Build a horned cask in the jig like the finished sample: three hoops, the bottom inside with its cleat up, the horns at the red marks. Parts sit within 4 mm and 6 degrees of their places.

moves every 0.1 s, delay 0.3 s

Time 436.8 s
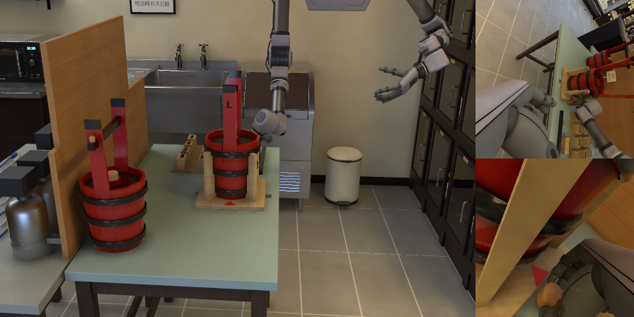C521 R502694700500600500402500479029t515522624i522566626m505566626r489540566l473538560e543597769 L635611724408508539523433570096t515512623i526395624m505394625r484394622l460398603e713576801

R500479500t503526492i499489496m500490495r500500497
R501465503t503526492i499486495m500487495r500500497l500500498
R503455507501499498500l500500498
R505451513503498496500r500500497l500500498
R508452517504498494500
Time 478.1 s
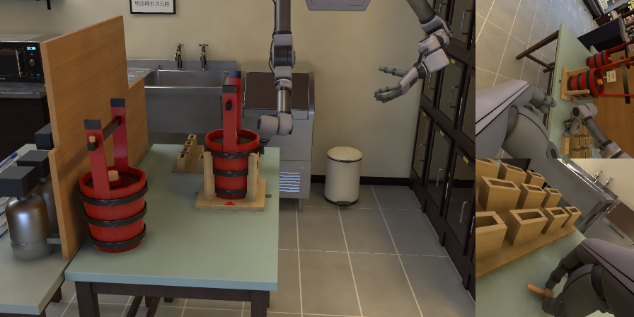C521 R514700735495600498470500595002t515534625i521558626m505543574r489540566l473537560e546597766 L635611724408508539523433570096t515512623i526395624m505394625r484394622l460398603e713576801

Rt502511496i499489496m500500497r500500497l500500498
Rm500500497r500500497l500500498
Rm500500497l500500498
Rt503510497m500500497r500500497l500499499
Rl500499499
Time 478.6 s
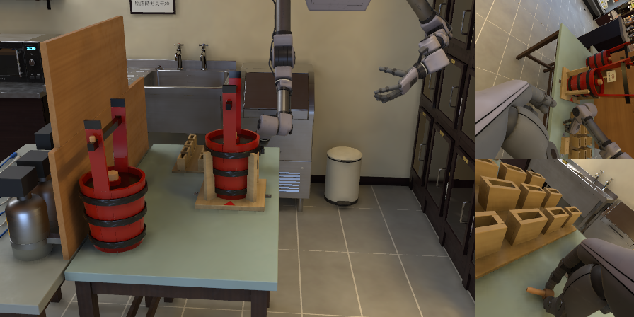C521 R514700735495600498470500595000t514535624i521557625m505543571r489540563l473537557e546597766 L635611724408508539523433570096t515512623i526395624m505394625r484394622l460398603e713576801

hold
hold
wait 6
R499486500500497500500
R496473500502493498500
R491471503505485495500
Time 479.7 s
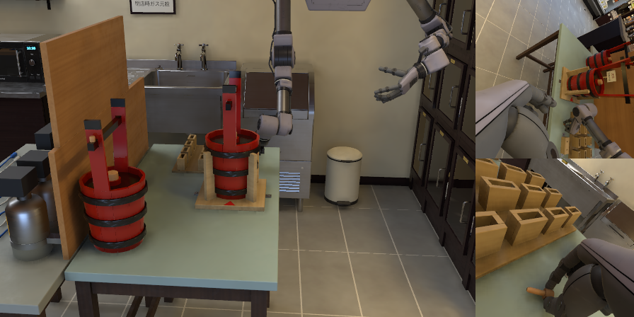C521 R514700735495600498470500595000t514535624i521557625m505544567r489540559l473537554e546597766 L635611724408508539523433570096t515512623i526395624m505394625r484394622l460398603e713576801

R485474501508478493500
R485476501510474493500
R487476499511473493500
R489475498512474494500
R489474496513474496500
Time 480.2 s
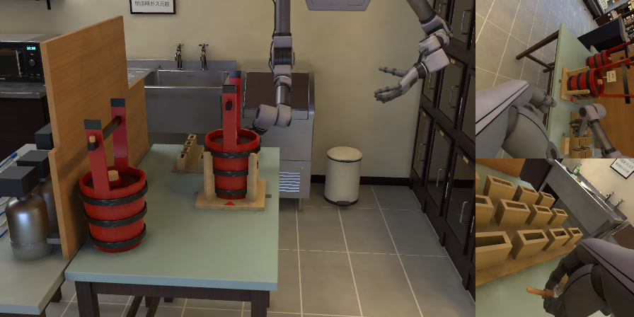C521 R511688736501600505450496587000t514535624i521557625m505544567r489540559l473537554e546599777 L635611724408508539523433570096t515512623i526395624m505394625r484394622l460398603e713576801

R491475495513474498500
R492475494513473498500
R493475494513473499500
R494475495512474501500
R495475494512474503500
